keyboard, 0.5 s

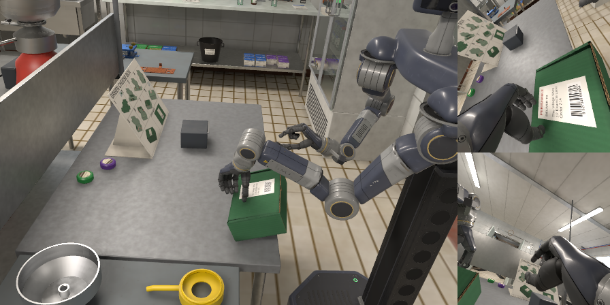R 234 663 1164, -95 28 -11, -29 -95 15, 12, tips 15 28 125, 15 66 126, 7 44 74, -10 40 66, -22 39 60. L 78 743 953, 10 98 -17, 41 -19 -89, 48, tips 15 -16 124, 19 -78 125, 4 -79 126, -13 -79 121, -28 -80 109. Base. Camera 840, 3 53 85, 100 -6 0

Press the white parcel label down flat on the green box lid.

R> z9 thumb 0 -10 0 index 0 9 0 L> a1 r11 z20 thumb 0 13 -1 index 2 -13 -2 middle 0 -11 0 ring 0 -11 0 little 0 -11 -1
